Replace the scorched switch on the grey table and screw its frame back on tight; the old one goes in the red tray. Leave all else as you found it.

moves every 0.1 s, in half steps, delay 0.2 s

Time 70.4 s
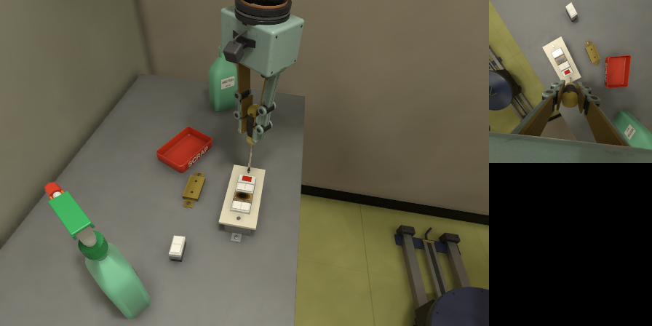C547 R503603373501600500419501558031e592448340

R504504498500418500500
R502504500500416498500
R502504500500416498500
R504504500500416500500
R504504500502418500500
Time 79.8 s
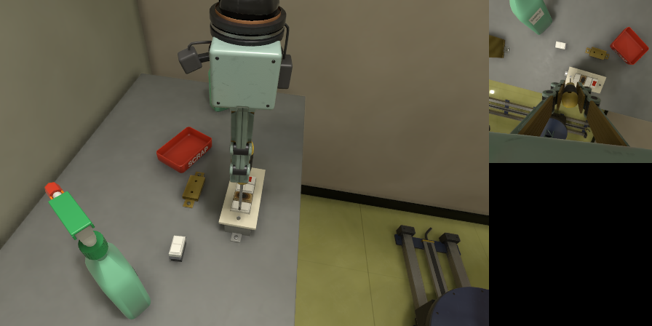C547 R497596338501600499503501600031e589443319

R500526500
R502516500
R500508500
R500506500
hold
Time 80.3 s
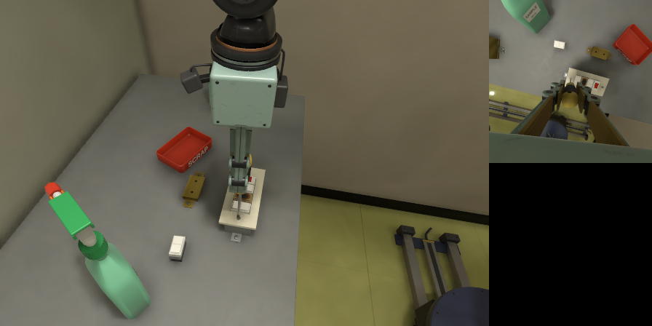C547 R497603338500600499504501600031e587446319

hold
R500504498500484500500
R500504498500464500500
R502504498500444502500
R502504498498428500500
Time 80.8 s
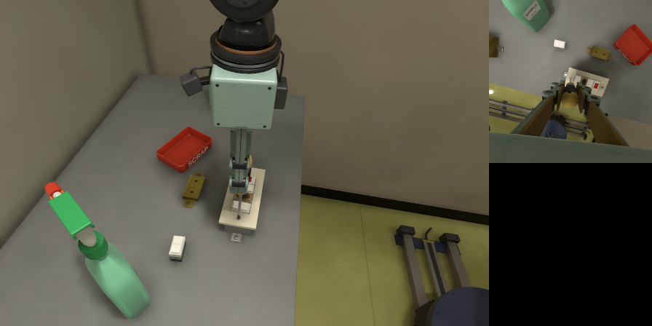C547 R497603338501600500495500600031e587446319

R502506498500420500500
R502506498500420500500
R504506496500420500500
R502506498500420498500
R502506498500420498500
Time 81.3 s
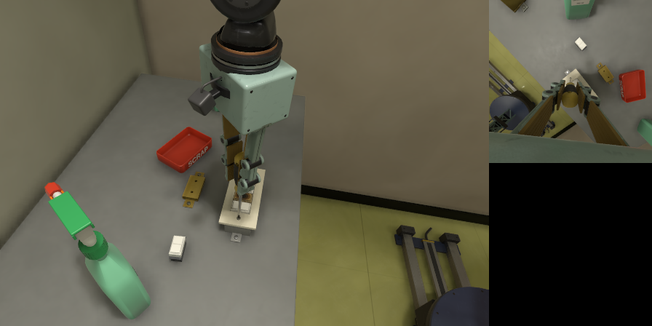C547 R497603337500600500433500574031e588445319

R504506498500420500500
R504504498500420500500
R502502498500420498500
R502502500500420498500
R504502500500420500500
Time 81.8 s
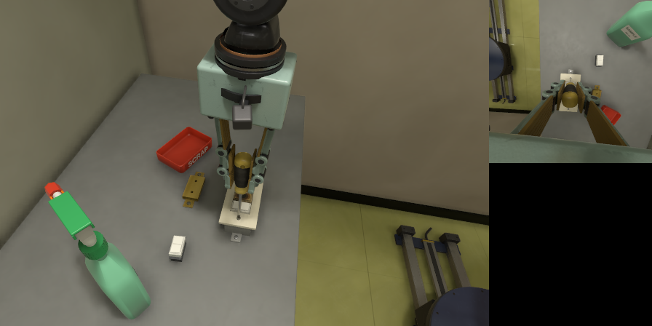C547 R498604337500600500400500509031e588445318

R504502502500420500500
R502502502502422498500
R502504502502422498500
R504504502502422500500
R504504502500422500500
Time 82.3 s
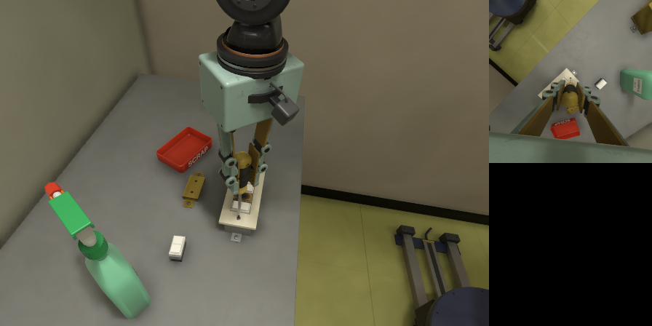C547 R498603337500600500422501438031e588444318

R502502502500422498500
R500502502502422498500
R502504502502422500500
R500504504502422500500
R500504504500424498500
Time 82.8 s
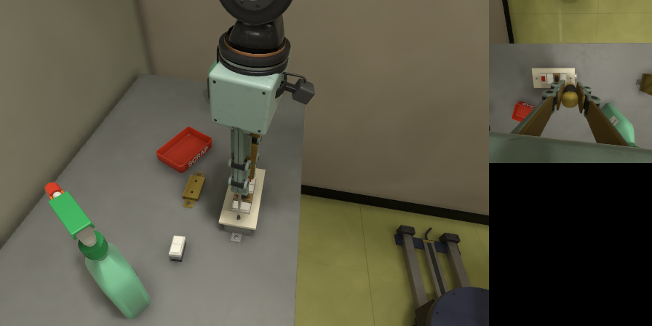C547 R499603338500600501484501401031e589444319

R498504504500424498500
R500504504502422500500
R500504502502422502500
R498504502502424500500
R496504504500424498500
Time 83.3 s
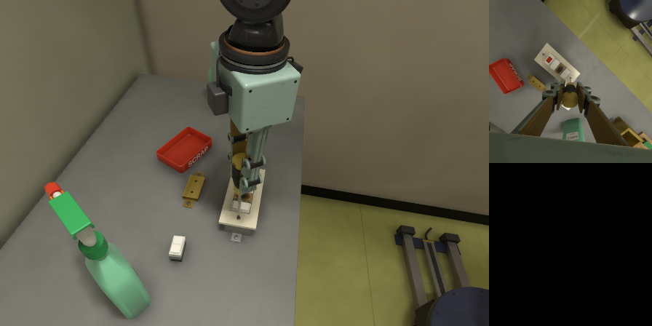C547 R499603339499600500555501416031e589444319

R498504504500422500500
R500504502500422502500
R498504500502426502500
R496504500502440498500
R498504502500458500500
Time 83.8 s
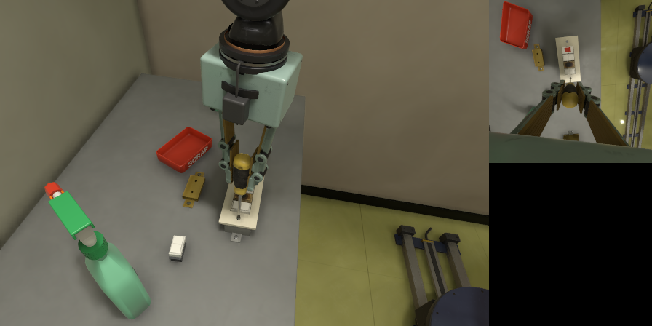C547 R498603339499600499597501474031e589444320

R500504502500478502500
hold
hold
hold
R500500500
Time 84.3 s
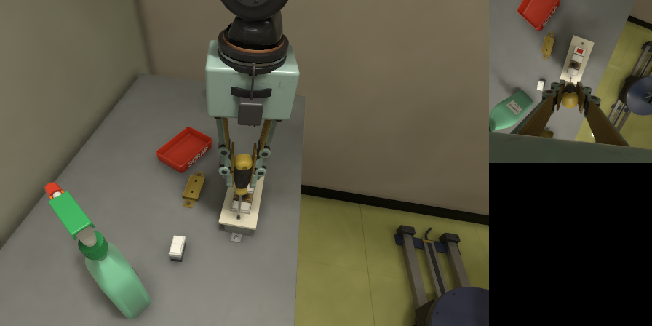C547 R498603339500600500600500501031e588445320

R500494502500504500500
R500488502500516500500
R502484500500530500500
R502486500500552500500
R502490500500568500500
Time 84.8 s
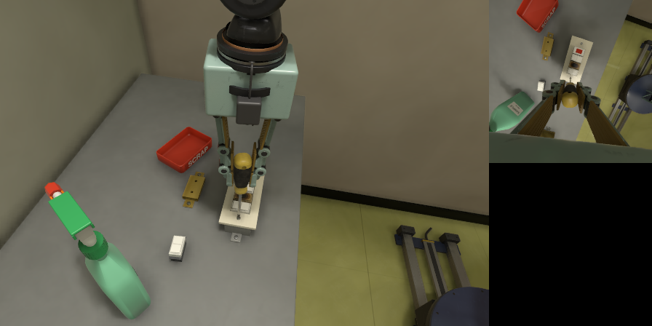C547 R498602339499600500600501493031e589443320

R502492498500576500500
R502494498500578500500
R502492498500578498500
R502492498500576498500
R502492498500576500500
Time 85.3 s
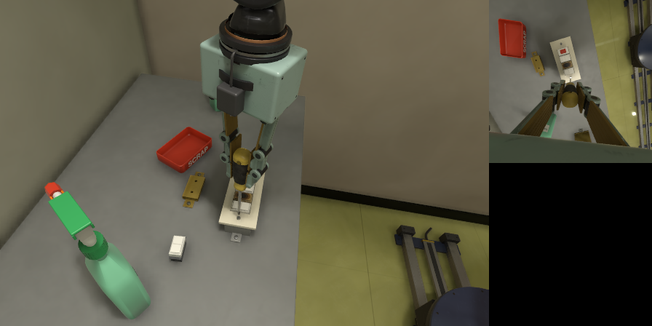C547 R499600339499600501575501433031e590442319

R502494496500576500500
R502492496500578500500
R500494496500578500500
R500492498500578500500
R500492498500576500500
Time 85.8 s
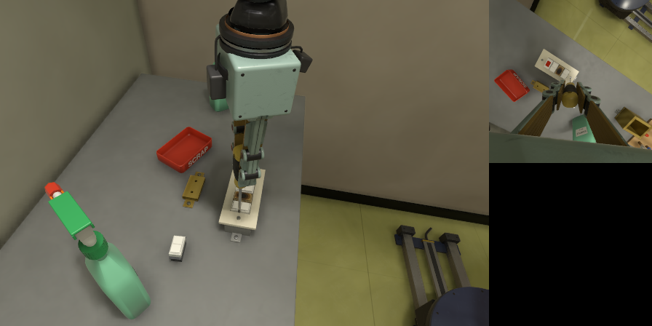C547 R499598338500600501511501401031e591441318

R500494496500578500500
R498494496500578500500
R498494498500578500500
R498496498500578500500
R496498498500580500500
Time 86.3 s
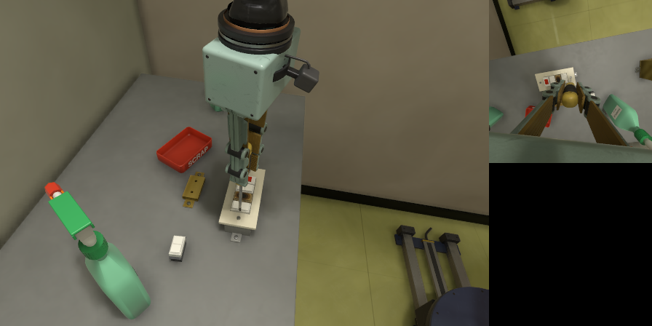C547 R499596338500600501441501419031e591440318

R496500498500578500500
R498500498500578500500
R498498500500580502500
R496498500500580502500
R496500500500580500500
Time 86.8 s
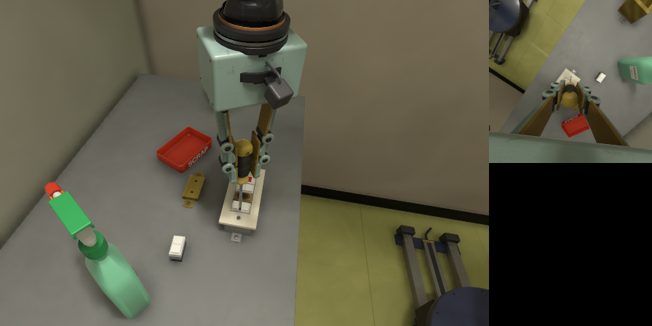C547 R498596337501600501402501481031e590441318

R496500500500578500500
R498500502500580500500
R498498502500580500500
R498500502500580502500
R498500502500580500500
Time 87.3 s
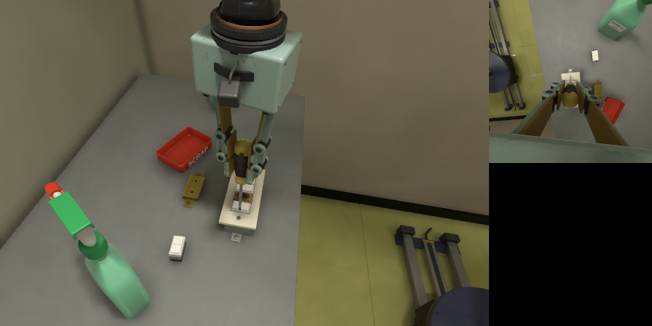C547 R497595337501600500416501554031e590441318

R498498502500578500500
R498500504500578500500
R500500504500576500500
R500500502500564502500
R500500502500544500500
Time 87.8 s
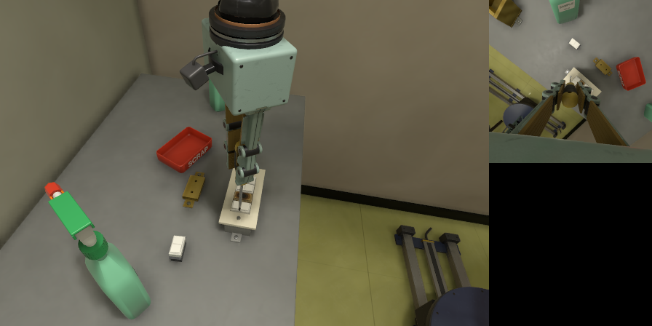C547 R497595338501600499475501597031e590442319

R500498502500522500500
R500500500500508500500
hold
hold
R500510500
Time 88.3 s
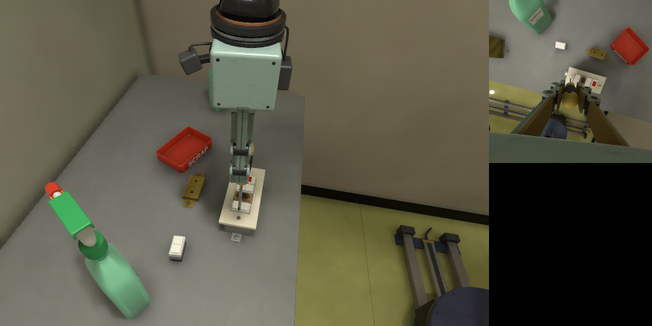C547 R497596338500600499503501600031e590441319

R500524500
R500534500
R500532500
R500524500
R500516500500494500500
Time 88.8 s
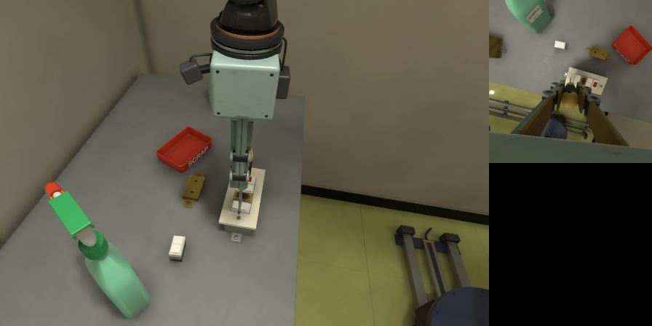C547 R497601338500600499503501600031e588445319

R500506500500472500500
R500504498500448500500
R500504496500430500500
R502504496502422500500
R502504496500418500500
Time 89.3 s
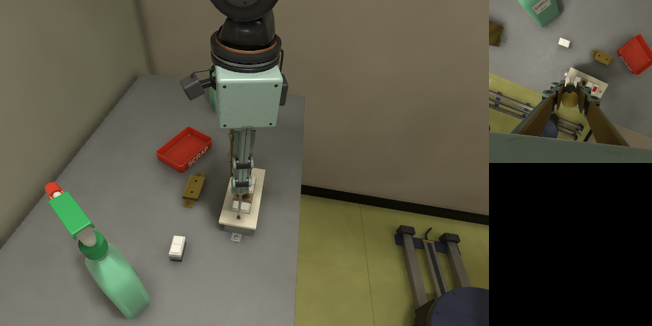C547 R497603338501600499476501597031e587446319

R502504498500416500500
R502504498500416500500
R504504498500416500500
R504504498500416500500
R502504498500418500500
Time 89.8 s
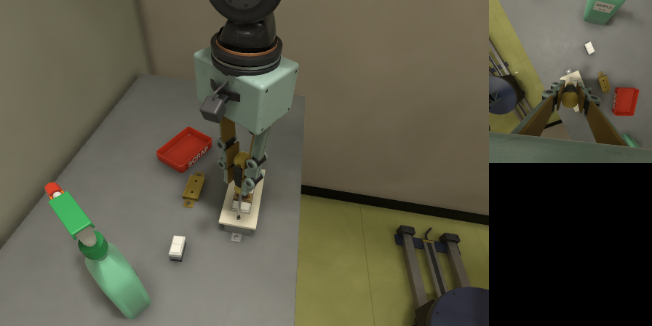C547 R497603337501600500415501552031e587445319

R502504498500418498500
R502504500502416498500
R504504500500416500500
R504504500500418500500
R502504502500418500500
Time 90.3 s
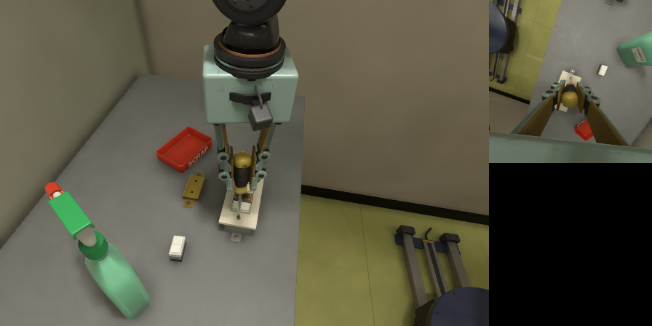C547 R498603337500600501403500476031e588444318

R502504502502418498500
R502504502502418498500
R502504502500418500500
R502504502500418500500
R502504502500418500500
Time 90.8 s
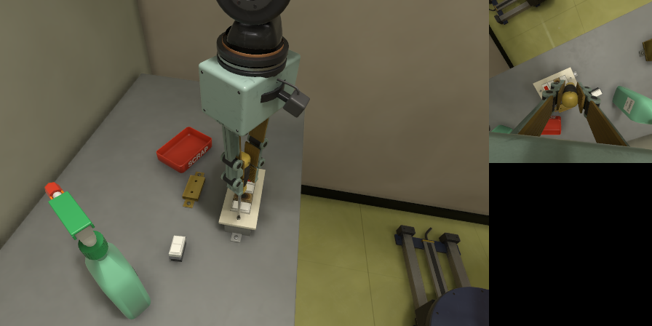C547 R499603338500600501447501415031e588444319

R502504502502418500500
R500504502502418500500
R498504504500418498500
R498504504500420498500
R500504504500420500500
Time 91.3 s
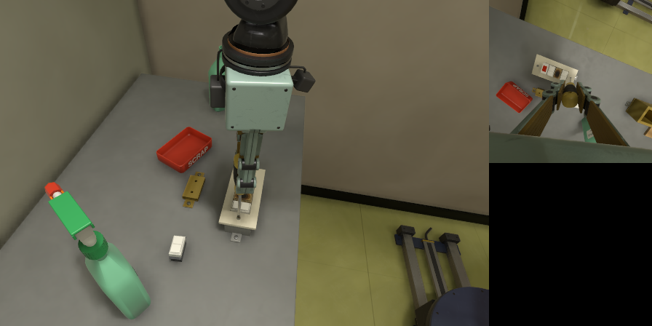C547 R499603338499600501521501402031e589444319

R500504502502418500500
R498504502502418500500
R498504502502418500500
R498504502500418500500
R498504502500422500500
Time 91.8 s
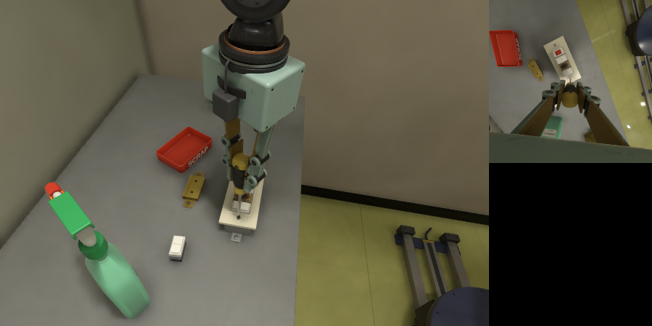C547 R498603339499600500583501445031e588444320

R498504502500436500500
R500504500502454500500
R500504500502474500500
R500504500
hold
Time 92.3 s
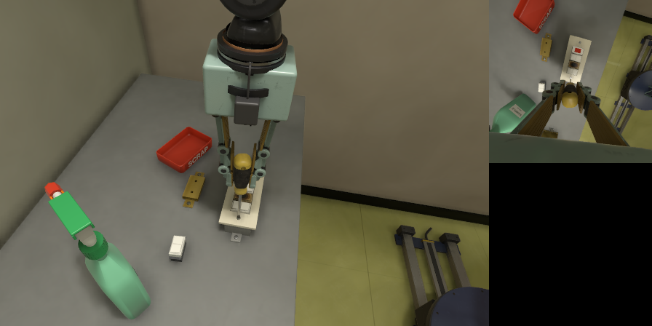C547 R498603339499600500600501500031e588444320

hold
R500500502
R500494502500504500500
R500488502500514500500
R502484500500530500500
